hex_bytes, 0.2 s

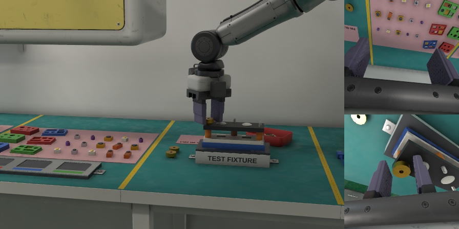R 88 259 1109, 0 100 0, 87 0 50, 37. L -195 74 1161, 0 100 0, -98 0 18, 94. Base. Camera 369, 0 22 97, 100 0 0

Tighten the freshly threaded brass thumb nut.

8068047FA7F980879CD48800800800800800800000800800800
